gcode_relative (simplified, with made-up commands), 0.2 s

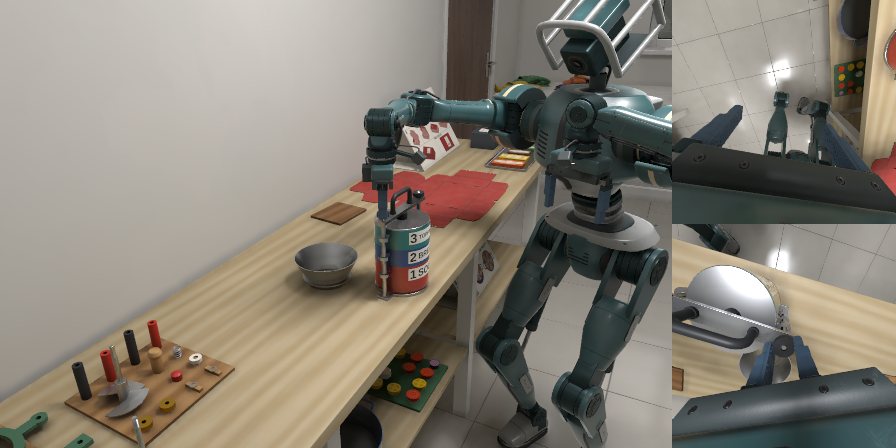R 589 -143 1036, 0 0 -100, 61 79 0, 27. L 314 161 1061, 0 0 -100, 0 -100 0, 110. Base. Camera 1310 793 1526, -49 -77 -40, -83 55 -5

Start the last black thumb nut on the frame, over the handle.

T1 G91 G1 X-0.2 Y0.2 Z-0.9 A-0.1 B0.1 C-15.0 S20.4
